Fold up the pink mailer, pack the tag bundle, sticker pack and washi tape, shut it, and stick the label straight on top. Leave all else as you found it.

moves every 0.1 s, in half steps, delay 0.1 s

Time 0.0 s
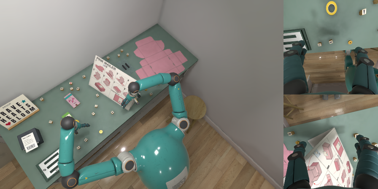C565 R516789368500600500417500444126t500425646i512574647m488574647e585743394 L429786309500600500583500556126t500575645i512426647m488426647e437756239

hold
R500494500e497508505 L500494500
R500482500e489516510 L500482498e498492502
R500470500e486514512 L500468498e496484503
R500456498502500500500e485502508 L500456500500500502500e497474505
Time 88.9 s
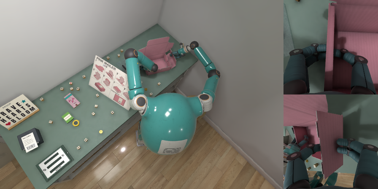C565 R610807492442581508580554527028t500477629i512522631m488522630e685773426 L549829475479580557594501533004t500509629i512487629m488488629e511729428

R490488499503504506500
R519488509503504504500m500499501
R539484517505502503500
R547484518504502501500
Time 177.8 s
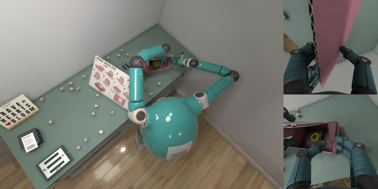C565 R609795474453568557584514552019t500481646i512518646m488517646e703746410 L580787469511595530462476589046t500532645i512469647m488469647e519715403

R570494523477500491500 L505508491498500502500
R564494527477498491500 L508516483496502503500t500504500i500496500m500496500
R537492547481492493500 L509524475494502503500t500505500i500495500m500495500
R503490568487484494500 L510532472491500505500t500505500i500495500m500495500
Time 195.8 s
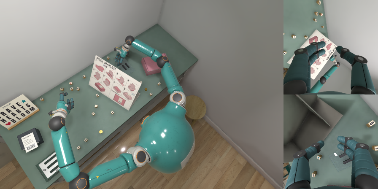C565 R485796457461588471482523596034t500474646i512525646m488525647e573757438 L418741351492557582466421551028t500523646i512478647m488478647e456722237

L457526439503494508500
L447534427503492508500
L445540423503492508500
L443542421503490510500
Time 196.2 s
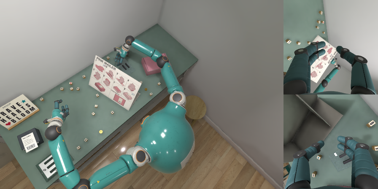C565 R485796457461588471482523596034t500474646i512525646m488525647e573757438 L409746339486555583467419548028t500523646i512478647m488478647e458726228

L443544423503490510500
L445546423503492510500
L445550423503492508500
L447552427503492508500
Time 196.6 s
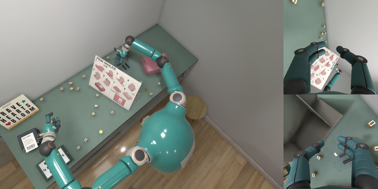C565 R485796457461588471482523596034t500474646i512525646m488525647e573757438 L396756321477551583470415544028t500523646i512478647m488478647e463731220

L448554429503490510500
L448556429501490508500
L448558429501492508500
L450560430503492510500
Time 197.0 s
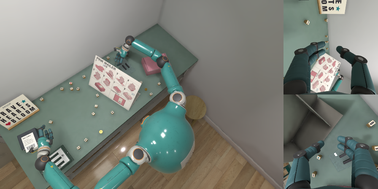C565 R485796457461588471482523596034t500474646i512525646m488525647e573757438 L384768305468547582472413540028t500523646i512478647m488478647e465733216

L450562430503492510500
L450564430503492508500
L450564434503492508500
L452566434501492508500e473520524
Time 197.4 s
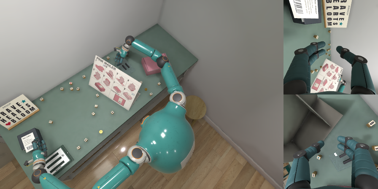C565 R485796457461588471482523596034t500474646i512525646m488525647e573757438 L373781290460543581476410536028t500523646i512478647m488478647e464736216

L453566436501494508500
L456562442503494508500
L463558449503494506500
L473540463503494506500
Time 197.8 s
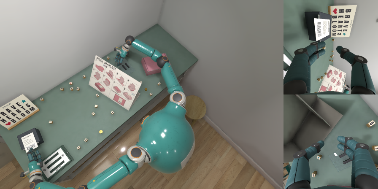C565 R485796457461588471482523596034t500474646i512525646m488525647e573757438 L362796275454539580479408533028t500523646i512478647m488478647e457742222

L485520482
L495506495
hold
hold
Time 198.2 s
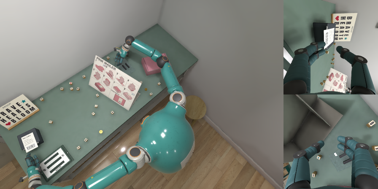C565 R485796457461588471482523596034t500474646i512525646m488525647e573757438 L359802270451537579481407532028t500523646i512478647m488478647e455748225

L497514506
L492530513
L488542518498502500500
L487542522
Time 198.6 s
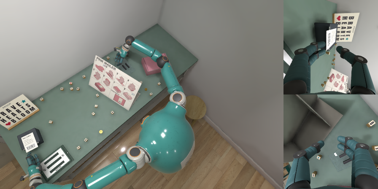C565 R485796457461588471482523596034t500474646i512525646m488525647e573757438 L357806272452537579481407532028t500523646i512478647m488478647e453750227

L487532524
L487522524
L485512522500500500500
L485504524
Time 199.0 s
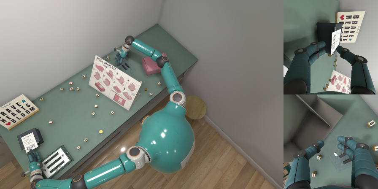C565 R485796457461588471482523596034t500474646i512525646m488525647e573757438 L354812277452538579481407532028t500523646i512478647m488478647e450757233

L485500522
L487500520
L494500513
hold
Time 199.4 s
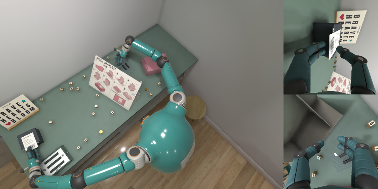C565 R485796457461588471482523596034t500474646i512525646m488525647e573757438 L352813282452538579481407532028t500523646i512478647m488478647e448760238

L500500500
Lt500495500i500505500m500505500
Lt500494500i500506500m500506500
Lt500494500i500506500m500506500
Lt500494500i500506500m500506500
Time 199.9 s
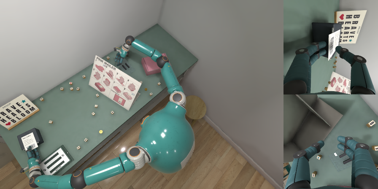C565 R485796457461588471482523596034t500474646i512525646m488525647e573757438 L351813282452538579481407532021t500520646i512482647m488481647e448760238

Lt500494500i500506500m500506500
Lt500494500i500506500m500506500
Lt500494500i500506500m500506500
Lt500494500i500506500m500506500
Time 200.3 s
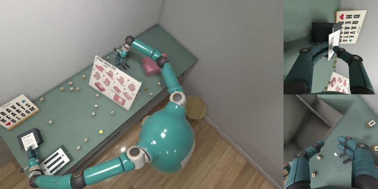C565 R485796457461588471482523596034t500474646i512525646m488525647e573757438 L351813282452538579481407532007t500513646i512488647m488488647e448760238

Lt500494499i500506499m500506499
Lt500496498
Lt500494497i500505498m500504498
hold
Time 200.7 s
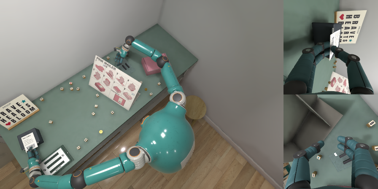C565 R485796457461588471482523596034t500474646i512525646m488525647e573757438 L352813282452538579481407532000t500508646i512493647m488493647e448760238

Lt500493497i500505498m500505498
Lm500504498
hold
L500498500
L500490498
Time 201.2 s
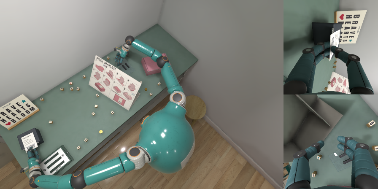C565 R485796457461588471482523596034t500474646i512525646m488525647e573757438 L351813282452538579481407532000t500508645i512494647m488494647e448760238

L500480498
L500474498
L501470496e499472496
L503462494e505466489
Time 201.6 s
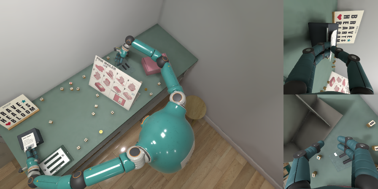C565 R485796457461588471482523596034t500474646i512525646m488525647e573757438 L351808282452538579481407532000t500508645i512494647m488494646e448758237

L505452493e506462483
L505448493e509464481
L505450493
L505456493
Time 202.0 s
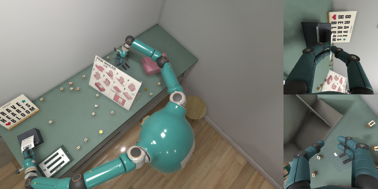C565 R485796457461588471482523596034t500474646i512525646m488525647e573756438 L352798281452538579481407532000t500508645i512494647m488494646e450750234

L503462494
L502478498
hold
hold
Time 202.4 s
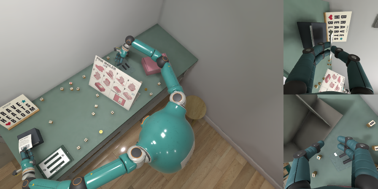C565 R485796457461588471482523596034t500474646i512525646m488525647e573757438 L353791280452538579481407533000t500508645i512494647m488494646e452745231

hold
L509480509502500498500
L521458521
L532438530499500496500
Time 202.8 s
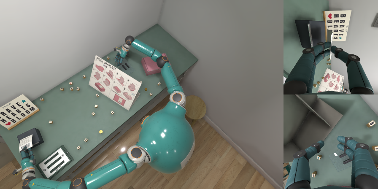C565 R485796457461588471482523596034t500474646i512525646m488525647e573757438 L354788281452538580480407532000t500508645i512494647m488494646e453744230

L542426539499502494500
L546418544499502494500
L547418546499500494500
L549420548501500492500
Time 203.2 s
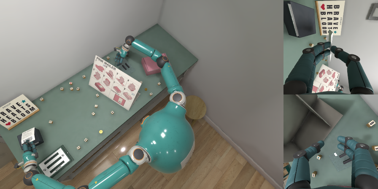C565 R485796457461588471482523596034t500474646i512525646m488525647e573757438 L364772290454540579477408533000t500508645i512494647m488494646e460735222

L551422549501502492500
L549424550499502492500
L552426551499500492500
L554428551499500492500
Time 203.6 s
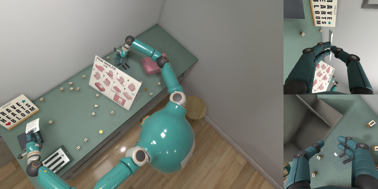C565 R485796457461588471482523596034t500474646i512525646m488525647e573757438 L375754301457543580472410533000t500508645i512494647m488494646e465732217

L556430553501500492500
L556434555501500492500
L559438559499502492500
L561442558499502490500
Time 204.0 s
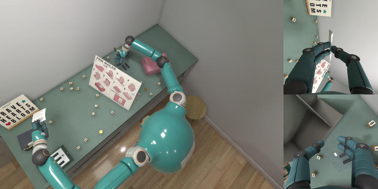C565 R485796457461588471482523596034t500474646i512525646m488525647e573757438 L388739313460545580467412533000t500508645i512494647m488494646e466730216

L561446558501500490500e495476519
L549460548501500492500e496476517
L537470537
L519490518i500505497m500503499
